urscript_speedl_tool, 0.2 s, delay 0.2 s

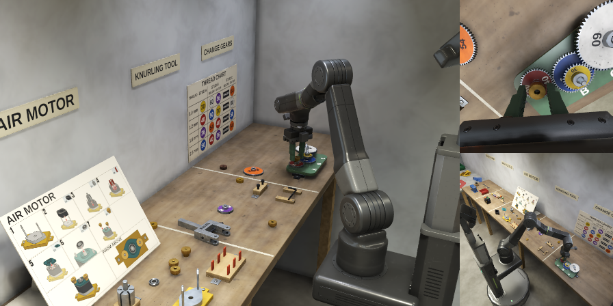R 276 769 1882, 0 100 0, 85 0 53, 34. Base. Camera 836, 0 37 93, 100 -1 0

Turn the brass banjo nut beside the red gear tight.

speedl(in_tool([0.000, 0.000, 0.000, 0.00, 0.00, 0.00]), a=5)
rq_move(255)
set_base([0.000, 0.000, 0.00])
